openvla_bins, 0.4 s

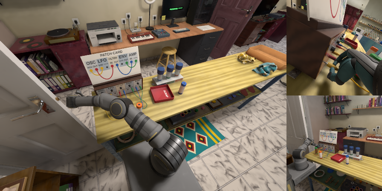R -300 35 782, -3 26 97, 93 -34 12, 2, tips 15 28 90, 15 47 92, 6 38 52. Base. Camera 669, 0 -64 -77

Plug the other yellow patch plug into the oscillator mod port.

125 126 130 128 127 127 0 129 137 121 131 119 120 128 128 129 128 128 128
